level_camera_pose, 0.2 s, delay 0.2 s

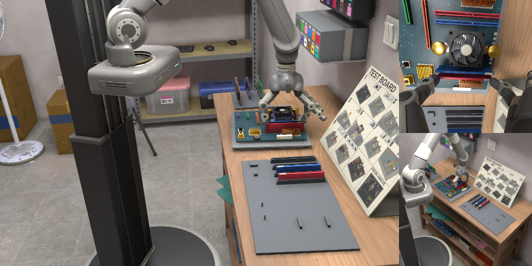R 258 637 1318, 1 100 0, 100 -1 -6, 110, tips 0 -69 175, 30 125 157, 0 64 177, -30 123 158. Base. Camera 717, -3 46 89, 100 7 0
R564659579501600500600499494110t500500500i500500500m500500500r500500500 B500500500

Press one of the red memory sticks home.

R564662579500600500600500494118t500497502m500512502r500501499
